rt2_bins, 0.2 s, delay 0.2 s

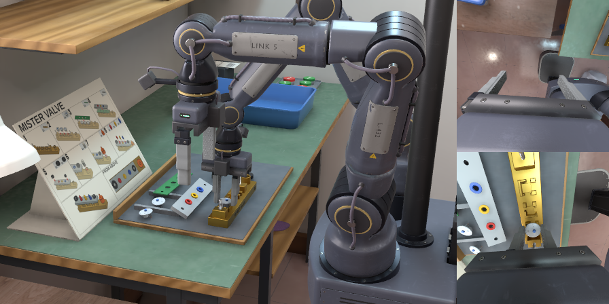R 417 -81 864, 1 1 -100, -100 2 -1, 32. L 326 362 1134, 0 0 -100, 0 -100 0, 110. Base. Camera -96 1501 1630, 29 -89 -36, -95 -31 2

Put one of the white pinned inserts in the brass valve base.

0 128 128 126 128 128 128 194 128 128 128 128 128 128 0 128 128 128
